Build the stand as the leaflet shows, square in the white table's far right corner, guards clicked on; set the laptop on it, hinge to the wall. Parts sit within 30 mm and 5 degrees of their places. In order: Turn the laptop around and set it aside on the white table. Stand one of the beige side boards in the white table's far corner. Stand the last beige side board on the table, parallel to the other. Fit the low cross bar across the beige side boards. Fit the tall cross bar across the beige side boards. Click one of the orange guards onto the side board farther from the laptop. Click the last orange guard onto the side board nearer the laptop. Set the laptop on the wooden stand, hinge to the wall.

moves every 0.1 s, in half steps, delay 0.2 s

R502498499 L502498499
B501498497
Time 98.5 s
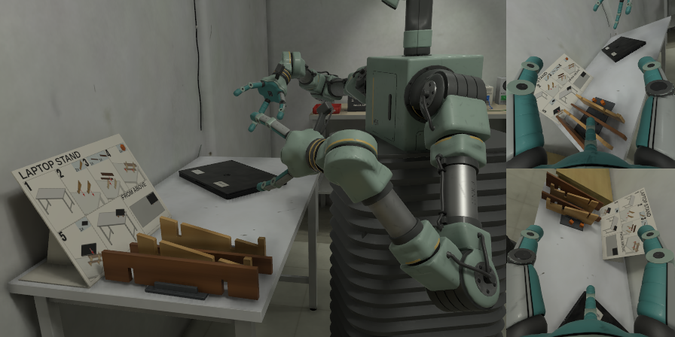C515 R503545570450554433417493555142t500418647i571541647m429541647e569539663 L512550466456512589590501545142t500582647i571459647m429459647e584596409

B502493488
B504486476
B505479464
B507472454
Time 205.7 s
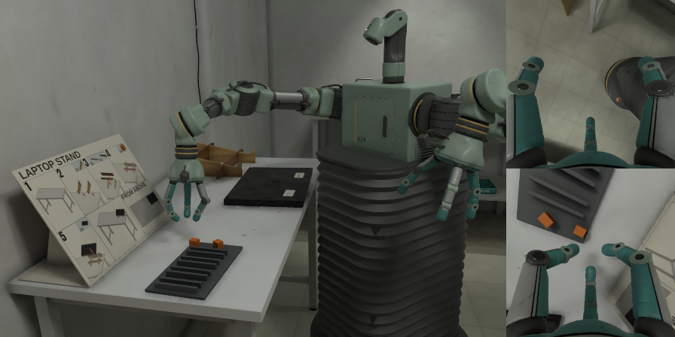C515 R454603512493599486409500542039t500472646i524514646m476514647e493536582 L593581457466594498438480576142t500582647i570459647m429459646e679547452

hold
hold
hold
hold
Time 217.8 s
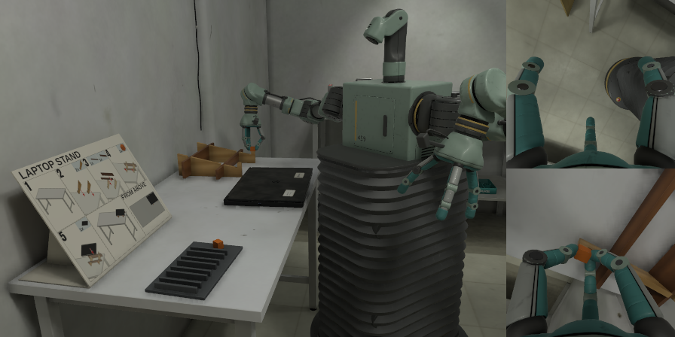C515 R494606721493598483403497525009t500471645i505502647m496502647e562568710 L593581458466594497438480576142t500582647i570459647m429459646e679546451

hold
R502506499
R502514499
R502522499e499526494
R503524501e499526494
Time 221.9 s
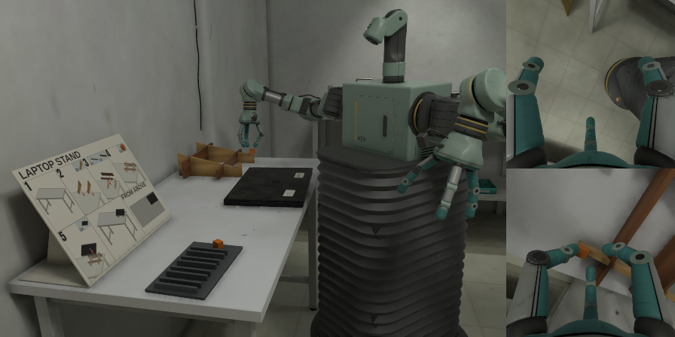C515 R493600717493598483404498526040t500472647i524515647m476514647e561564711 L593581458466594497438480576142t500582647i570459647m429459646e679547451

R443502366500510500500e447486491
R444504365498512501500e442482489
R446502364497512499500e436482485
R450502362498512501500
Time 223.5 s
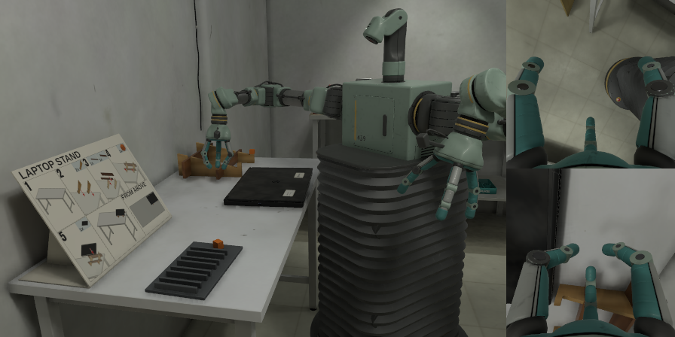C515 R464601630490598485413499549040t500472647i524515647m476514647e516546692 L592581458466594497438480576142t500582647i570459647m429459646e679546452

R488502354498512501500
R492502354498512501500
R494502353498512501500
R498504353498512501500
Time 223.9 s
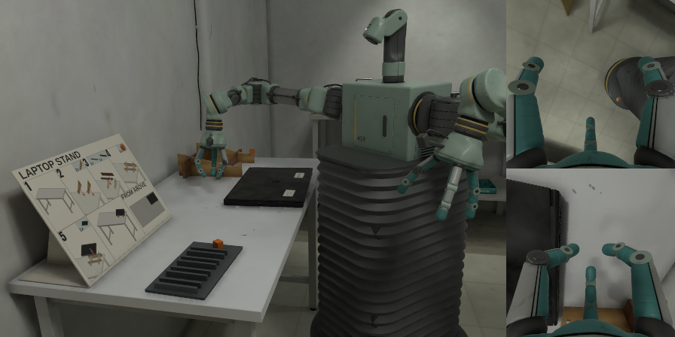C515 R462602607490598486416499554040t500472647i524515647m476514647e502540677 L593581457466594497438480576142t500582647i570459647m429459646e679547452

R501504354500512500500
R503502353500512500500
R507502353500512500500
R512502354498510501500
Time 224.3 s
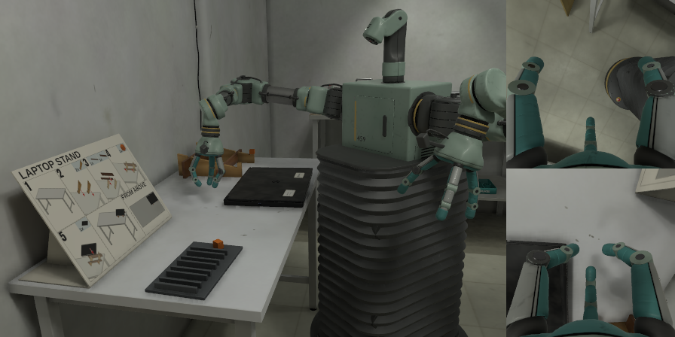C515 R461603583489598486420499560040t500472647i524515647m476514647e491536657 L593581457466594497438480576142t500582647i570459647m429459646e679547452

R516504354498510501500
R517504356498510501500
R522502356498512501500
R524502357498512501500
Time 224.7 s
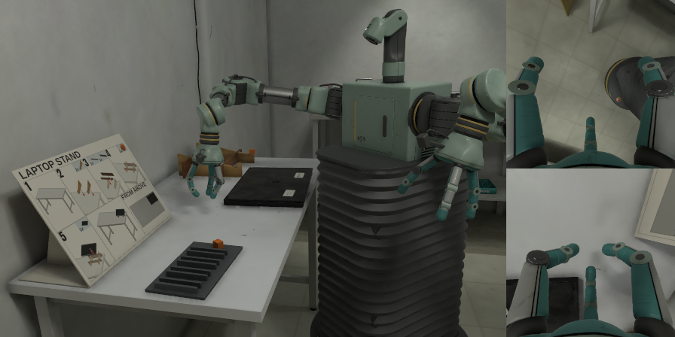C515 R462604559488598487424499565040t500472647i524515647m476514647e485534635 L593581457466594498438480576142t500582647i570459647m429459646e679547452

R527502358498512501500
R528504359500510500500
R527504362500510500500
R527502373498510501500
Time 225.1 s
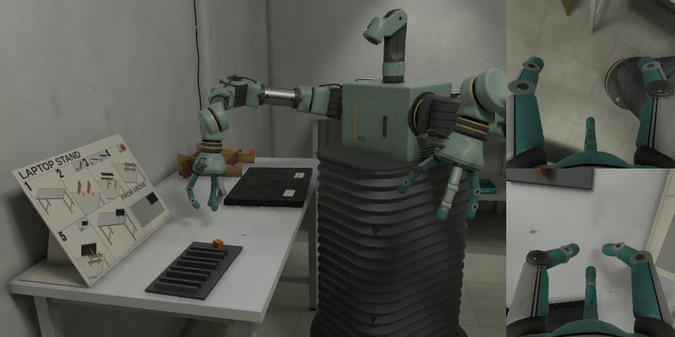C515 R465605536487598488428499570040t500472647i524515647m476514647e485533612 L593581457466594498438480576142t500582647i570459647m429459646e679547452

R525502387498508501500
R523500406497508499500
R517500426
R511498453498504501500
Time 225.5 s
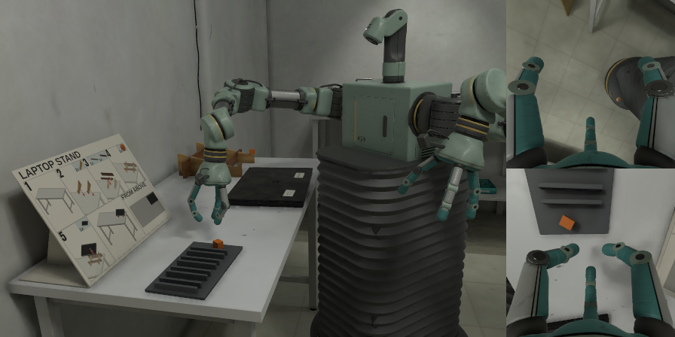C515 R470606515487598489432499574040t500472647i524515647m476514647e490535590 L593581457466594498438480576142t500582647i570459647m429459646e679547452

hold
hold
hold
hold
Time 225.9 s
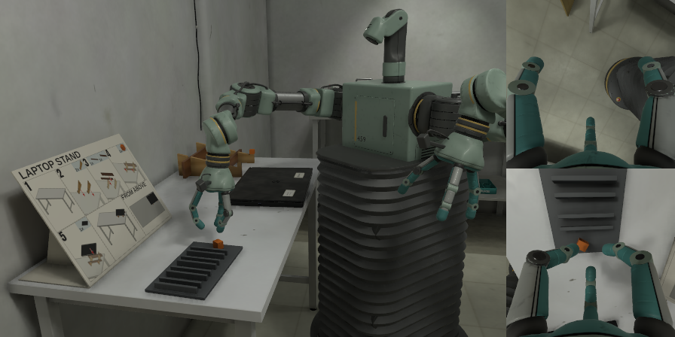C515 R472606505487598489434500575040t500472647i524515647m476514647e494536580 L593581457466594498438480576142t500582647i570459647m429459646e679547452

hold
hold
R500496504
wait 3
Rt500489500i492495500m509494500
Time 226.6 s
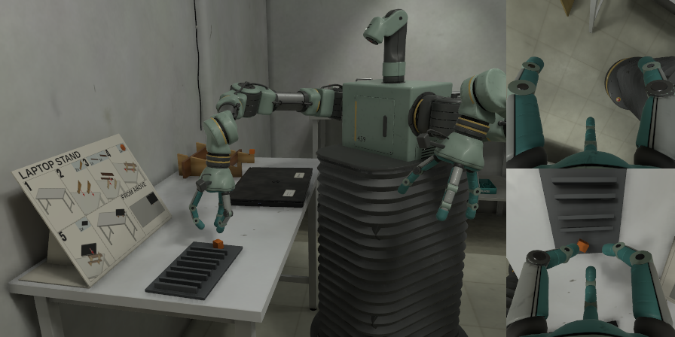C515 R472606504486598489434500575040t500472647i524515647m476514647e494536580 L593581457466594498438480576142t500582647i570459647m429459646e679547452

Ri490494502m510494502
Ri490494502m511494502
Ri488493499m512493499
hold
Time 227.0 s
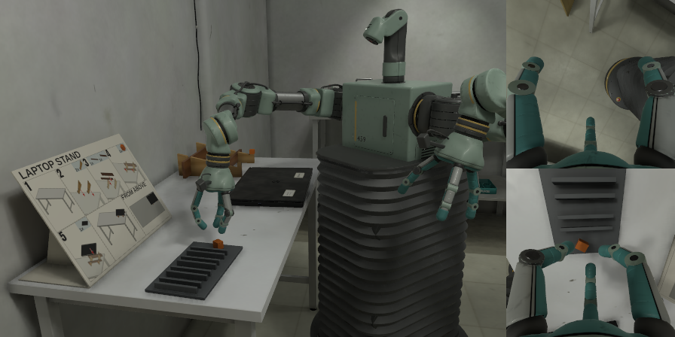C515 R472606505486598489434500575036t500462647i518511648m483510648e494536580 L593581457466594498438480576142t500582647i570459647m429459646e679547452

hold
Ri497498499
hold
hold
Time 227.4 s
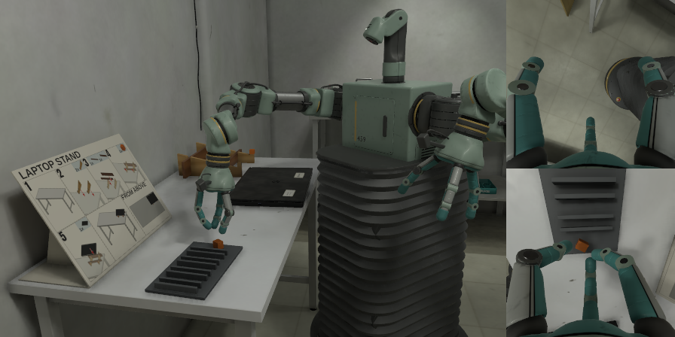C515 R472606505486598489434500575021t500461647i508505647m493504647e494536580 L593581457466594498438480576142t500582647i570459647m429459646e679547452

R501514506
R500532509499500498500
R498546510
R499548507
R502544504
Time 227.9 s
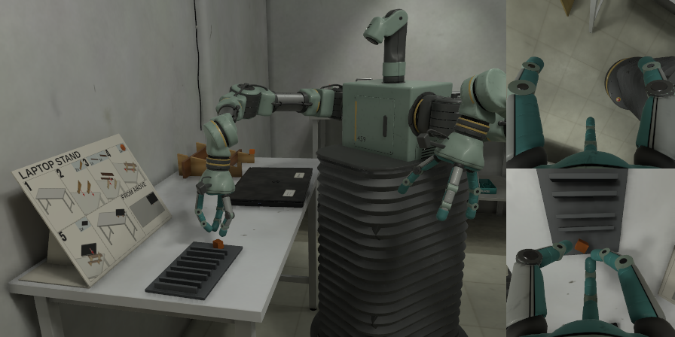C515 R472609505487598489434500575021t500461647i508504647m493504647e494538580 L593581457466594498438480576142t500582647i570459647m429459646e679547452

R505536502
R504522500
hold
R501502502
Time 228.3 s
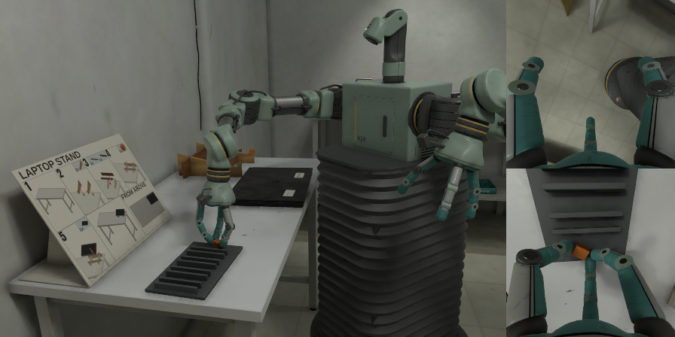C515 R472616505487598488434500575021t500461647i508504647m493504647e493542580 L593581457466594498438480576142t500582647i570459647m429459646e679547452

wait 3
Rt500505500i496498500m504498500
hold
Rt500505500
Rt500505500
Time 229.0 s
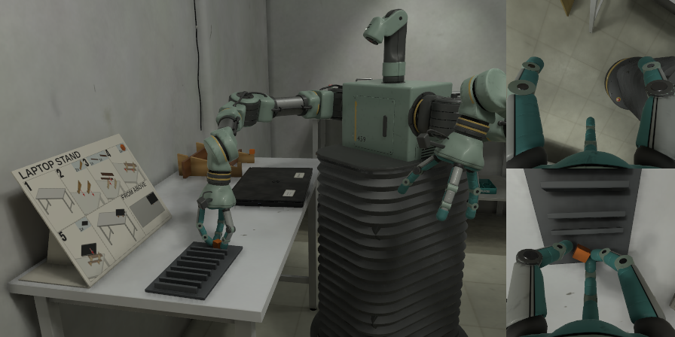C515 R472617505487598488434500575020t500462647i507504647m493504647e493543580 L593581457466594498438480576142t500582647i570459647m429459646e679547452

Rt500506500
Rt500501499m504499498
Rt500515494i479488484m522488484
Rt500530485i464480465m536480464
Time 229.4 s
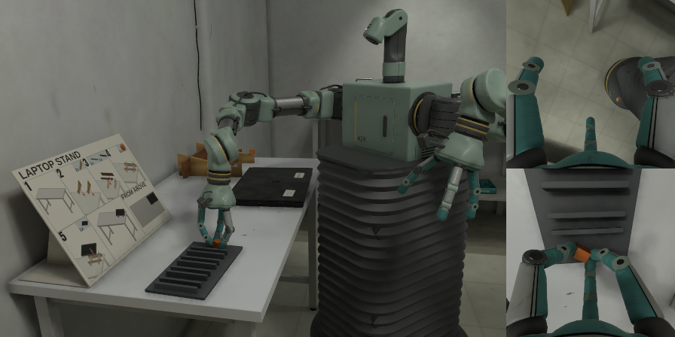C515 R472617505487598488434500575015t500468647i507503648m494503648e493543580 L593581457466594498438480576142t500582647i570459647m429459646e679547452

Rt500539477i457476447m543476446
Rt500538478i458477449m542477448
hold
Rt500536479
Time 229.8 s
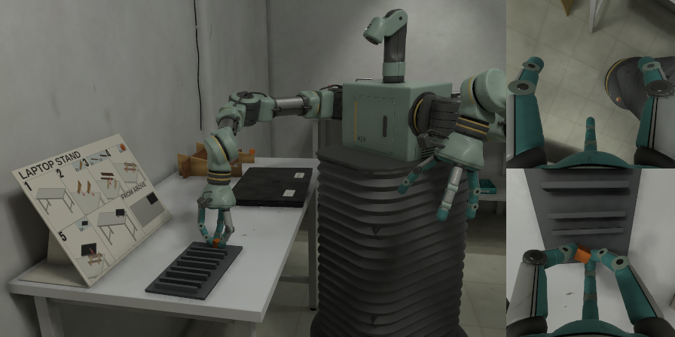C515 R472617505487598488434500575010t500471645i505501646m496501646e493543580 L593581457466594498438480576142t500582647i570459647m429459646e679547452

hold
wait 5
R502474504
R498454510500498500500
R490440535500496500500
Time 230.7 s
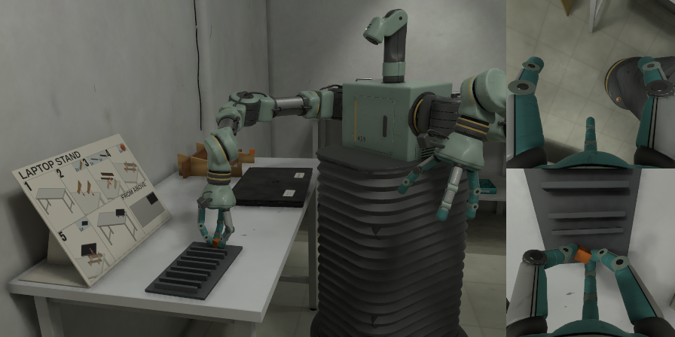C515 R472617505487598488434500575009t500471645i505502646m496502646e493543580 L593581457466594498438480576142t500582647i570459647m429459646e679547452

R480444566500494500500
R466456599500490500500
R459470620500488500500
R455478633501486502500
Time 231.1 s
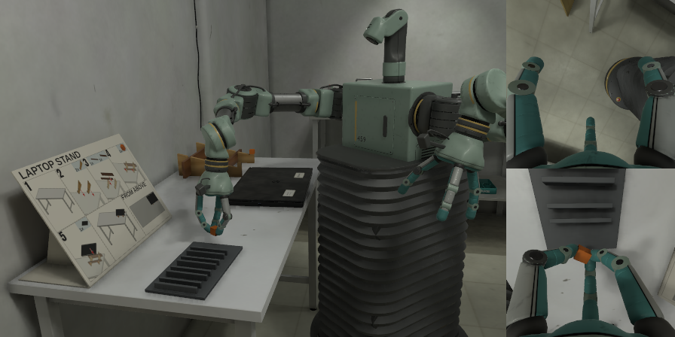C515 R470609511487598488433500574009t500471645i505502646m496502646e491539585 L593581457466594498438479576142t500582647i570459647m429459646e679547452

R457482636503486501500
R462484637503486501500
R465484639502486499500
R470486640500486500500
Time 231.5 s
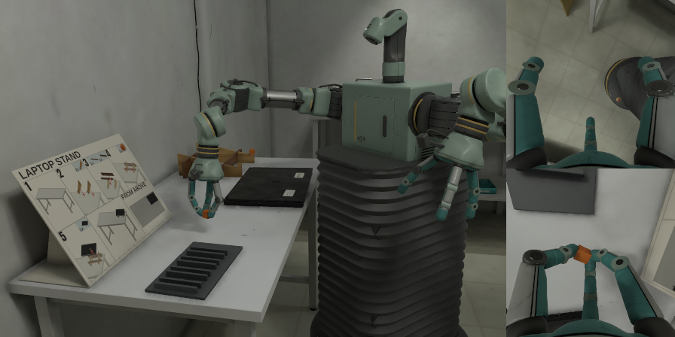C515 R462605531487598488427499569009t500471645i505502646m496502646e486536604 L593581457466594498438480576142t500582647i570459647m429459646e679547452

R473486642500486500500
R480488643500486500500
R485488644500486500500
R492490645501486502500
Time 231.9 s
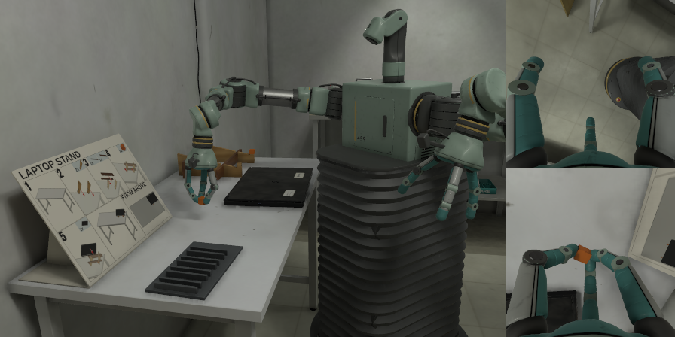C515 R457603553488598487422499563009t500471645i505502646m496502646e484535626 L593581457466594498438480576142t500582647i570459647m429459646e680547452

R495490643501486502500
R503492644503486501500
R504492643502484499500
R511494643502484499500
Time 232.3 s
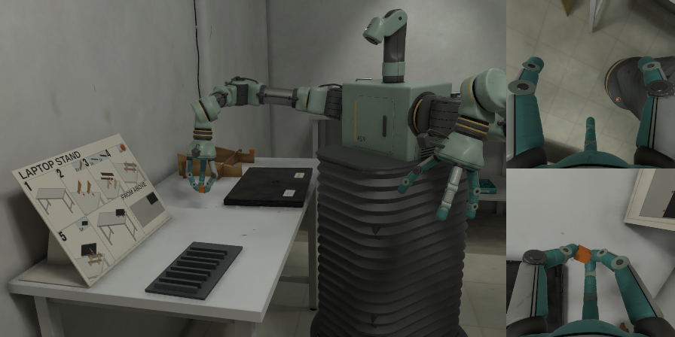C515 R456602576488598486418498557009t500471645i505502646m496502646e487537647 L593581457466594498438480576142t500582647i570459647m429459646e680547452

R513494644500484500500
R520494643501486502500
R523494641501486502500
R530496641501486502500
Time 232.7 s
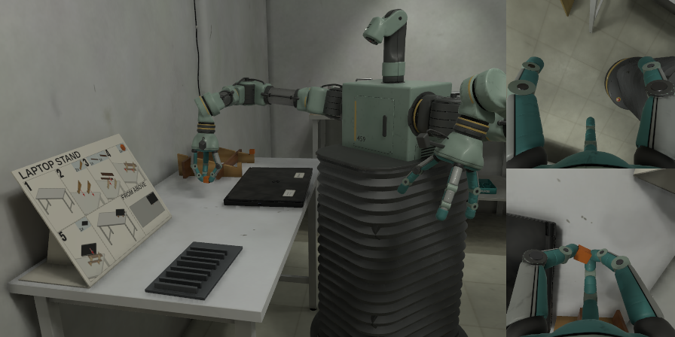C515 R457601599490598485413498549009t500471645i505502646m496502646e495539667 L593581457466594498438480576142t500582647i570459647m429459646e679547452

R535498638502486499500
R543498637502486499500
R547500635502486499500
R551500635501486502500
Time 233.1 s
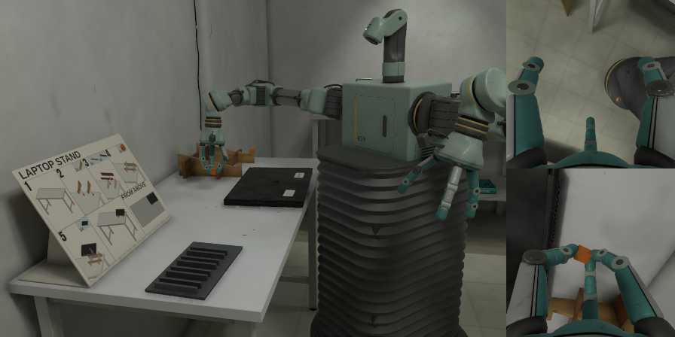C515 R461601621490598485409497542009t500471645i505502646m496502646e508544685 L593581458466594498438480576142t500582647i570459647m429459646e679547452

R554500631501486502500
R557500628501486502500e605540562
R557502624502486499500
R555502614502488499500
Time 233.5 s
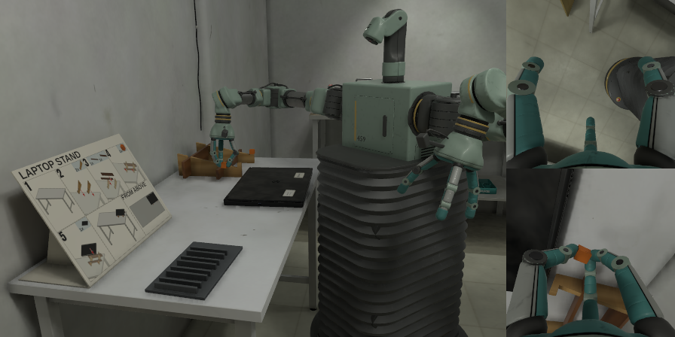C515 R469601643490598484406496535009t500471645i505502646m496502646e524549698 L593581458466594498438480576142t500582647i570459647m429459646e679547452

R550502603502488499500
R542502586500490500500
R535502567500492500500
R525500544
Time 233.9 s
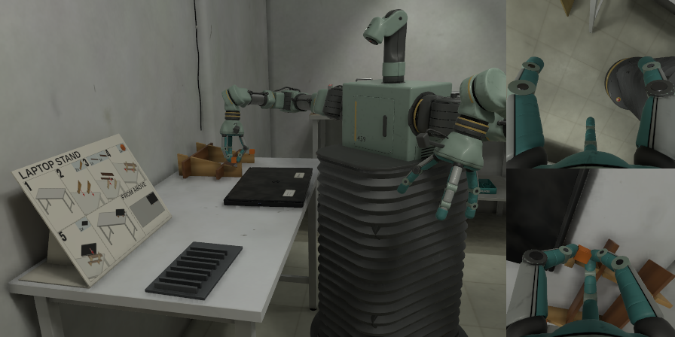C515 R477602661491598484404496528009t500471645i505502646m496502646e540555706 L593581458466594497438480576142t500582647i570459647m429459646e679547452

hold
hold
hold
hold
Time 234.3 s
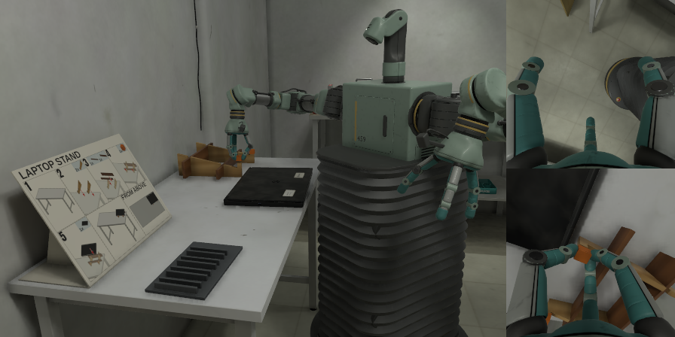C515 R481602668492598484403496525009t500471645i505502646m496502646e547557709 L593581458466594497438480576142t500582647i570459647m429459646e679547451

hold
hold
R501496497
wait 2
R502498499
hold
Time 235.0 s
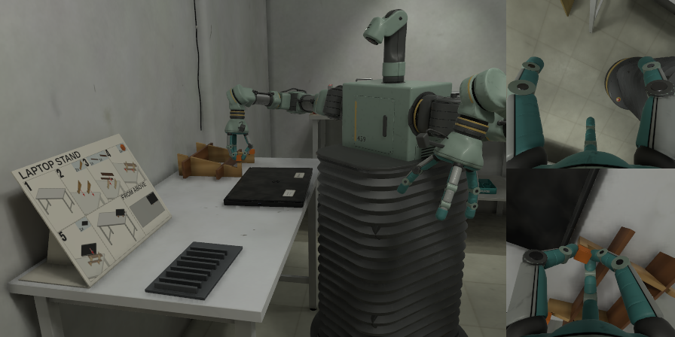C515 R481602668492598484403496525009t500471645i505502646m496502646e547557709 L592581458466594497438480576142t500582647i570459647m429459646e679547451

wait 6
R502500499499502498500
R502502499498502496500
R500504500
R500506500
R500508500e500508500
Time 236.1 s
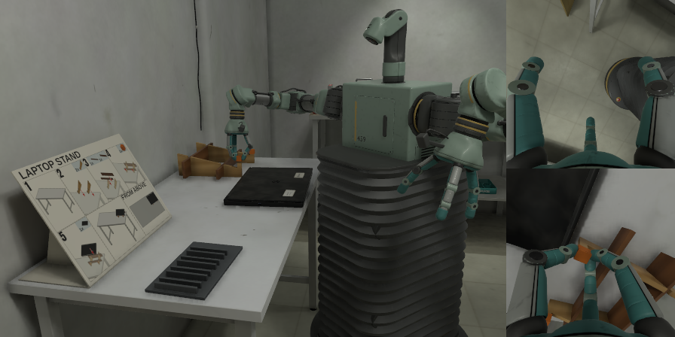C515 R481603667493598483404497526009t500471645i505502646m496502646e547557709 L593581458466594497438480576142t500582647i570459647m429459646e679547451

R503510501e497510497
R503512501
R503512501
hold
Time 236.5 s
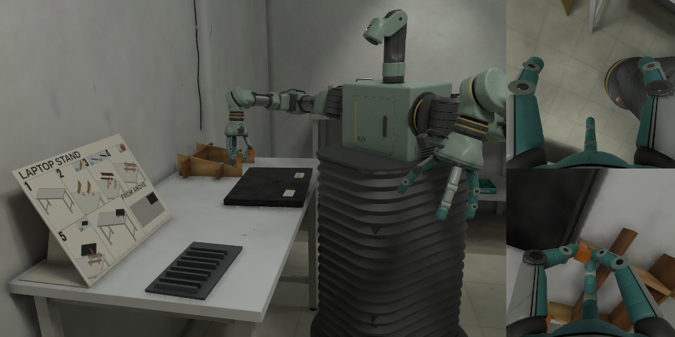C515 R481604668493598483404498526009t500471645i505502646m496502646e546557709 L593581458466594497438480576142t500582647i570459647m429459646e679547451

R502504499m541477449
hold
hold
hold
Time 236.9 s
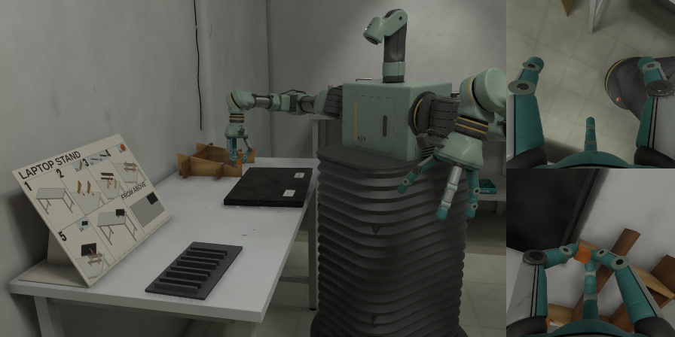C515 R481606668493598483404498526009t500471645i505502646m496502646e547558709 L592581458466594497438480576142t500582647i570459647m429459646e679547452

R503506501
R503516501
R503522501
R501524502
R501524502
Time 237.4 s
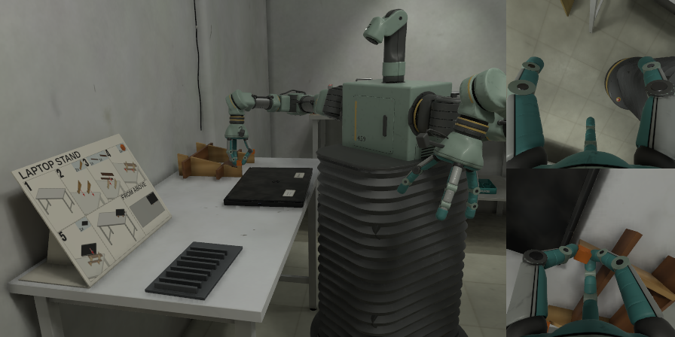C515 R481608667493598483404498526009t500471645i505502646m496502646e547558709 L593581458466594497438480576142t500582647i570459647m429459646e679547452

R501528502
R501532502
R501536502
hold
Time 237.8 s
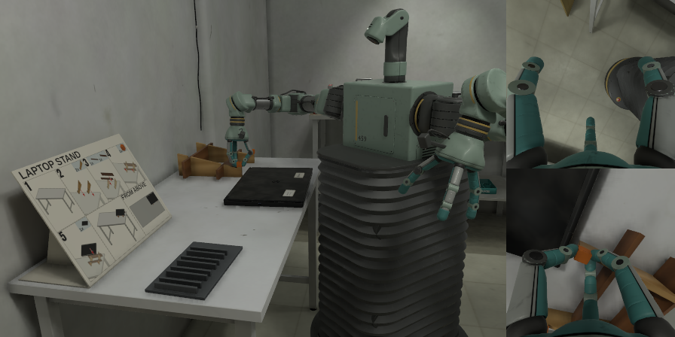C515 R481609667493598483404497526009t500472644i505502646m496502646e547558709 L593581457466594498438479576142t500582647i570459647m429459646e679546451

R502534504i458477450
R502524504m541477450
R502512504
R502502504
R501492502e500502500
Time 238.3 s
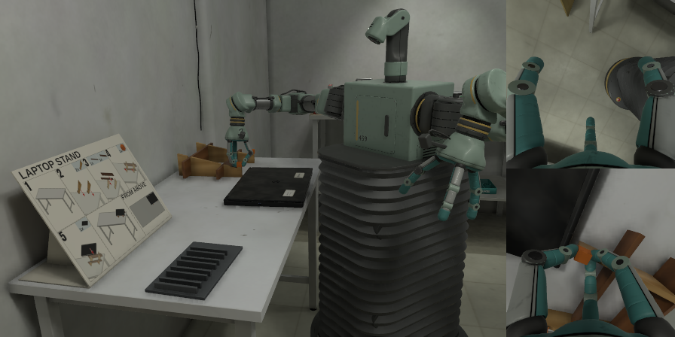C515 R481609667493598482404498526009t500472644i505502646m496502646e547558709 L593581457466594498438479576142t500582647i570459647m429459646e679546451

R501488502e500502500
R502488499e500502500
R503486501
R503486501
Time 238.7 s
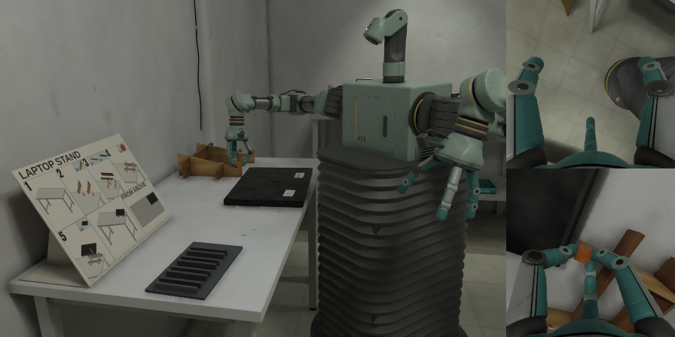C515 R481609667494598483404498526009t500471644i505502646m496502646e547558709 L592581457466594498438480576142t500582647i570459647m429459646e679547451

hold
hold
R502496499
hold
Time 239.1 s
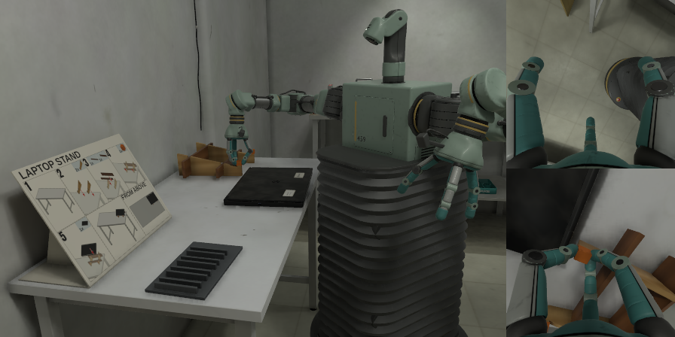C515 R481607668493598483404498526009t500472644i505502646m496502646e547558709 L593581458466594497438480576142t500582647i570459647m429459646e679547451

hold
R502502499t500519492i474486479m526485479
R503506501t500499500i499500500m501500500
Rt500499500i501500500m499500500
Rt500498499i502501499m498501499
Rt500498500i502501499m498501499
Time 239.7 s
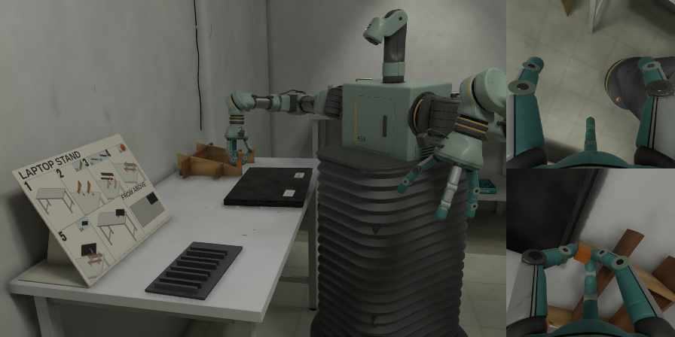C515 R481608667493598483404498526011t500470645i506502647m495502647e547558709 L592581458466594497438480576142t500582647i570459647m429459646e679547451

Rt500493500i508505499m492505499
Rt500491502i515509500m485509500
Rt500494501i515509500m484510500
Rt500500501
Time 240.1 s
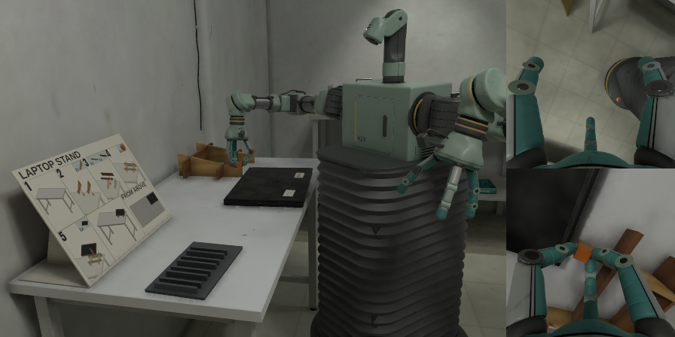C515 R481608668493598483404498526020t500465645i509504646m492504646e547558709 L593581458466594497438480576142t500582647i570459647m429459646e679547451

Rt500504500i505504500
Rt500505500
Rt500506500
Rt500506500
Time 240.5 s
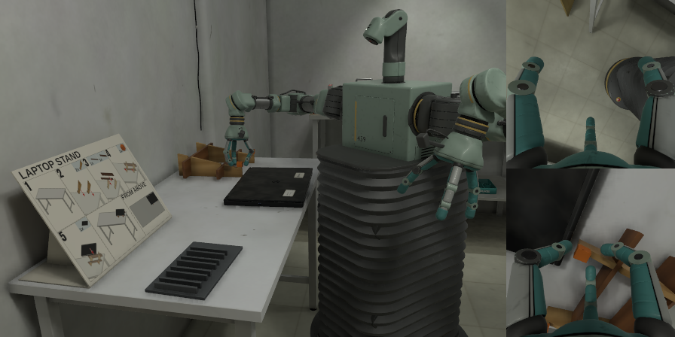C515 R481608668493598483404498526045t500461646i524513646m477514646e547558709 L593581458466594497438480576142t500582647i570459647m429459646e679547451

Rt500507500
hold
Rt500505500
hold
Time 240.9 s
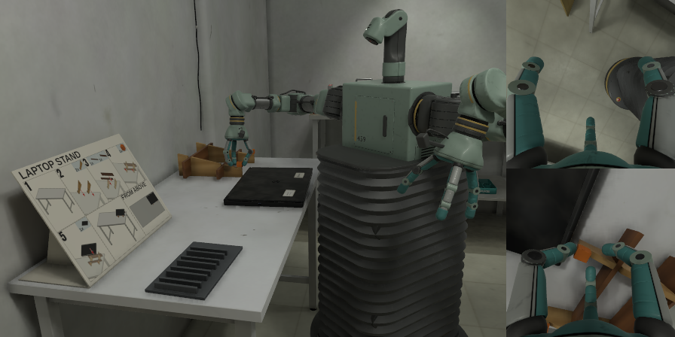C515 R481608668493598483404498526042t500468646i524514646m476514646e547558709 L593581458466594497438480576142t500582647i570459647m429459646e679547451

Rt500503500
hold
R502482499t500492500i508504500m492504500 L502500499
R501454497t500480500i515509500m485508500 L503500497505502502500
